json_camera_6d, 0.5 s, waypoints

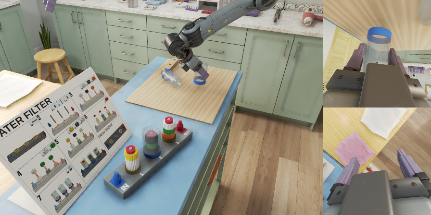R -467 -423 1097, -43 83 35, -42 -53 74, 94. L 174 -155 1170, 59 43 68, -46 -51 73, 58. Base. Camera 638, -1 -82 -58
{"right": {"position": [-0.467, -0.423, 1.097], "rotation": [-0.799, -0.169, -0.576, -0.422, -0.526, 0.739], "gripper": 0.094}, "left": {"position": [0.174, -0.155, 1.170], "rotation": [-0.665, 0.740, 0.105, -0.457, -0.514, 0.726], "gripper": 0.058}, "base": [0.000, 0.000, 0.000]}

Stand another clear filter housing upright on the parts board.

{"right": {"position": [-0.467, -0.423, 1.097], "rotation": [-0.800, -0.169, -0.576, -0.422, -0.525, 0.739], "gripper": 0.094}, "left": {"position": [0.174, -0.144, 1.177], "rotation": [-0.628, 0.770, 0.115, -0.487, -0.503, 0.714], "gripper": 0.045}, "base": [0.000, 0.000, 0.000]}
